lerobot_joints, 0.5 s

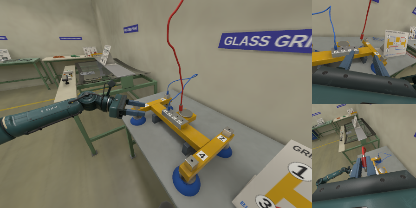R joints 153 26 -79 60 -72 87 22, 409 -105 767, 78 45 -44, 50 -87 0, 15. L joints 76 60 -77 105 -32 40 -69, 482 97 272, 17 -96 -24, -99 -17 -1, 56. Torso joints 374. Base. Camera 118 8 524, 85 7 -52, 8 -100 0
{"right_j1.pos": 153.3, "right_j2.pos": 25.9, "right_j3.pos": -78.8, "right_j4.pos": 60.3, "right_j5.pos": -72.4, "right_j6.pos": 86.6, "right_j7.pos": 21.7, "right_grip.pos": 13, "left_j1.pos": 76.1, "left_j2.pos": 60.1, "left_j3.pos": -77.1, "left_j4.pos": 104.8, "left_j5.pos": -32.1, "left_j6.pos": 39.6, "left_j7.pos": -68.6, "left_grip.pos": 51, "t1.pos": 373.6, "forward.pos": 0.0, "left.pos": 0.0, "turn_left.pos": 0.0}

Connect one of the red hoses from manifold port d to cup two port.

{"right_j1.pos": 153.3, "right_j2.pos": 26.0, "right_j3.pos": -78.7, "right_j4.pos": 60.4, "right_j5.pos": -72.5, "right_j6.pos": 86.5, "right_j7.pos": 21.7, "right_grip.pos": 1, "left_j1.pos": 79.8, "left_j2.pos": 43.0, "left_j3.pos": -82.0, "left_j4.pos": 97.9, "left_j5.pos": -39.9, "left_j6.pos": 30.3, "left_j7.pos": -60.6, "left_grip.pos": 46, "t1.pos": 373.6, "forward.pos": 0.2, "left.pos": 0.0, "turn_left.pos": 0.0}
